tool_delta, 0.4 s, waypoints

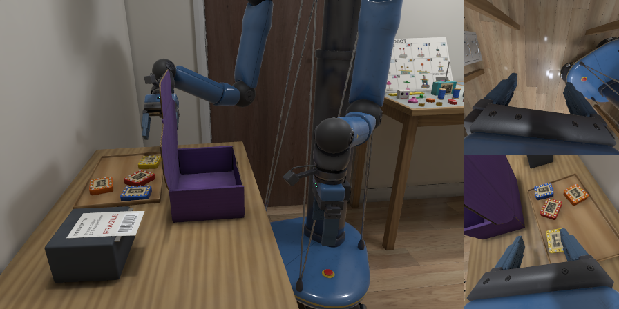R -220 316 939, 0 70 -71, -100 2 1, 73. L 199 462 663, -3 100 -2, 3 2 100, 94. Base. Camera 1211, -1 38 92, 100 3 0

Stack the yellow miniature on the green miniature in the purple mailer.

R492535517498499500500 L500500500 B500500500
